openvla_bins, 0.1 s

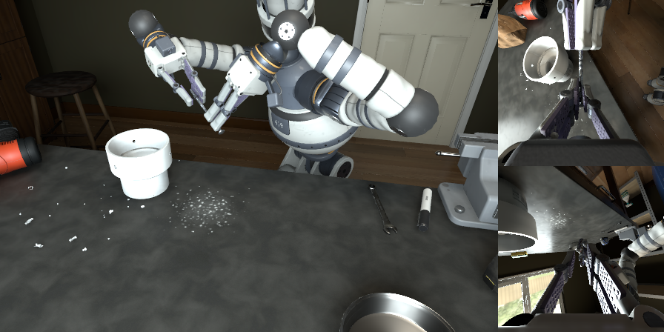R -123 -157 776, 56 78 -29, 82 -47 33, 20. L -67 -101 747, -61 62 49, 56 -10 82, 5. Camera 460, 0 -84 -54

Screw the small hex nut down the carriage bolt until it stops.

128 128 128 103 93 141 43 128 128 128 128 128 128 0
